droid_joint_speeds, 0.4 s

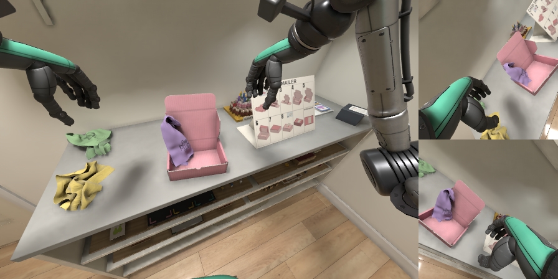R joints 74 39 -27 119 60 -114 37, 470 -166 337, 2 0 -100, 98 21 1, 49, tips 15 15 124, 21 80 126, 4 79 125, -12 80 122, -28 82 109. L joints 77 63 -30 123 78 -101 37, 441 239 334, 0 1 -100, -98 20 0, 51, tips 15 -14 124, 21 -80 125, 4 -81 125, -13 -81 122, -28 -83 109. Torso joints 231. Base. Head -6 33. Camera 149 -5 490, 75 -9 -66, -10 -99 2

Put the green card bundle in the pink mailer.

[0.01, -0.01, -0.01, 0.00, 0.00, -0.01, 0.01, 0.49, 0.000, 0.000, 0.000, 0.000, 0.000, 0.000, 0.000, 0.000, 0.000, 0.000, 0.000, 0.000, 0.000, 0.000, 0.000, -0.01, 0.02, 0.01, 0.00, 0.01, 0.01, -0.01, 0.46, 0.000, 0.000, 0.000, 0.000, 0.000, 0.000, 0.000, 0.000, 0.000, 0.000, 0.000, 0.000, 0.000, 0.000, 0.000, 0.000, 0.036, -0.108, 0.025, 0.00, 0.00]
